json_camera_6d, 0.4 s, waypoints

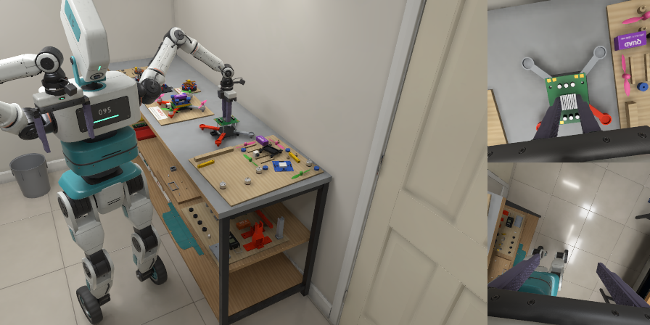R -546 -68 1211, -3 84 54, -74 35 -58, 128. L -91 -239 2067, -3 84 54, 49 49 -72, 33. Base. Camera 1020, 3 -84 -54
{"right": {"position": [-0.546, -0.068, 1.211], "rotation": [0.673, 0.419, -0.610, -0.739, 0.346, -0.578], "gripper": 0.128}, "left": {"position": [-0.091, -0.239, 2.067], "rotation": [0.872, -0.241, 0.427, 0.489, 0.486, -0.724], "gripper": 0.033}, "base": [0.000, 0.000, 0.000]}

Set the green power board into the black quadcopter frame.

{"right": {"position": [-0.546, -0.068, 1.211], "rotation": [0.673, 0.419, -0.610, -0.739, 0.346, -0.578], "gripper": 0.128}, "left": {"position": [-0.092, -0.229, 2.073], "rotation": [0.872, -0.244, 0.425, 0.489, 0.485, -0.725], "gripper": 0.023}, "base": [0.000, 0.000, 0.000]}
